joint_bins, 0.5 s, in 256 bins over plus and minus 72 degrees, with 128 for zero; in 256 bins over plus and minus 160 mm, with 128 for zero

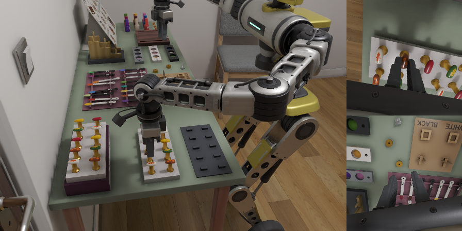R joints 105 79 -93 116 -82 99 -157, 358 -350 182, 1 0 -100, -26 97 0, 27. L joints 84 41 -90 77 86 -84 -148, 530 247 61, 1 0 -100, -7 -100 0, 12. Torso joints 366. Base. Camera 628 886 636, -21 -79 -57, -97 25 1

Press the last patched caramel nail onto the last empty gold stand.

128 129 128 129 128 128 128 63 132 129 130 131 129 123 129 63 128 128 128 128
